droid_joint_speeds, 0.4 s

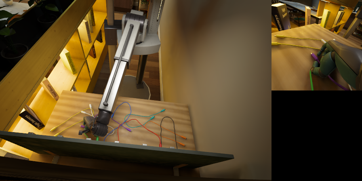R joints 20 74 298 -38 -97 161, 656 -375 -3, 9 -44 -90, -98 -19 0, 8, tips 17 28 104, 18 67 105, 6 37 87, -8 31 78, -18 32 70. Torso joints 705. Base. Camera 1011 -161 899, -57 15 -81, 12 99 9

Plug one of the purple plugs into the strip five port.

[-0.01, 0.10, -0.031, 0.01, -0.09, -0.05, 0.93, 0.000, 0.000, 0.000, 0.000, 0.000, 0.000, 0.000, 0.000, 0.000, 0.000, 0.000, 0.000, 0.000, 0.000, 0.000, 0.002, 0.000, -0.001, -0.006]
